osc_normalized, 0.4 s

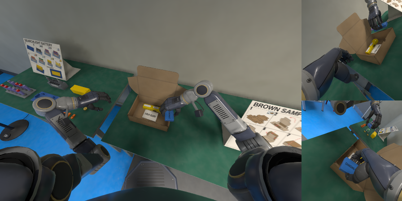R 396 -110 130, -1 0 -100, 6 100 0, 44, tips 16 19 124, 21 78 125, 4 78 125, -12 78 121, -28 75 109. L 440 266 165, 26 -34 -90, -54 72 -43, 50, tips 15 -14 125, 21 -79 125, 4 -79 125, -12 -80 122, -27 -82 109. Base. Head 0 53. Camera 108 1 645, 61 0 -80, 0 -100 0

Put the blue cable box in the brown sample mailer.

[0.188, 0.608, 0.000, 0.000, 0.000, -0.244, 0.39, 0.000, 0.000, 0.000, 0.000, 0.000, 0.000, 0.000, 0.000, 0.000, 0.000, 0.000, 0.000, 0.000, 0.000, 0.000, -0.002, 0.001, 0.001, 0.000, 0.000, 0.000, -0.04, 0.000, 0.000, 0.000, 0.000, 0.000, 0.000, 0.000, 0.000, 0.000, 0.000, 0.000, 0.000, 0.000, 0.000, 0.000, 0.000, 0.000, 0.000, 0.000, 0.000]
